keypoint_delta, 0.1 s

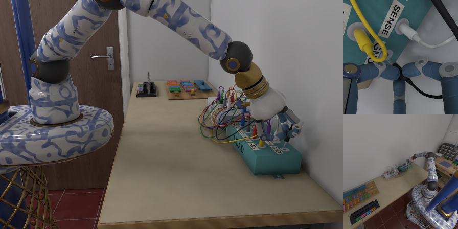R 299 270 652, 61 79 6, 79 -61 7, 8, tips 0 -11 130, 11 4 133, -12 4 133. Base. Camera 1215, 0 31 95, 100 0 0

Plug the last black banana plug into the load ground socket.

R501503501506496500494505499t500501501i491498494m509497494 B500500500
